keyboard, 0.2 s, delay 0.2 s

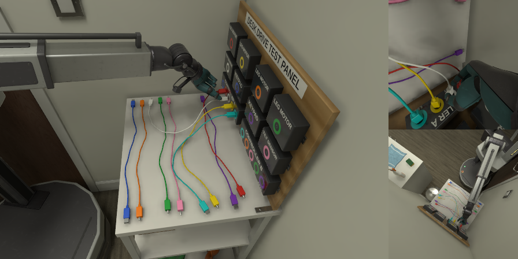R 101 549 701, 81 54 -24, -13 56 82, 8, tips 16 28 121, 15 68 123, 7 36 84, -8 31 77, -18 32 70. Base. Camera 644, 2 72 69, 100 -2 0

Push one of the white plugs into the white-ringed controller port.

> d4 f1 w1
